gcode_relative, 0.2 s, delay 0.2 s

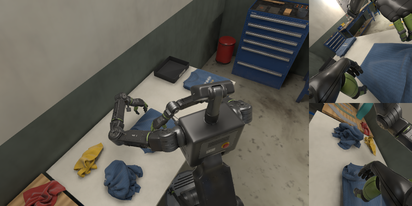R 281 182 122, 1 -1 -100, 3 100 -1, 36, tips 15 21 124, 21 73 125, 4 73 125, -12 73 122, -28 75 110. L 504 235 124, 0 -9 -100, -1 100 -9, 36, tips 15 -21 124, 21 -72 126, 4 -73 125, -12 -73 122, -28 -75 109. Base. Camera -505 449 1294, 66 -21 -73, -36 -93 -6

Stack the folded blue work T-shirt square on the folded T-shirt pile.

T1 G91 G1 X0.2 Y-1.1 Z0.2 A0.0 B0.0 C0.0 S36.2
T2 G91 G1 X0.2 Y-1.1 Z0.2 A0.0 B0.0 C0.0 S36.1
M100 (base) 0.7 -0.1 -0.1
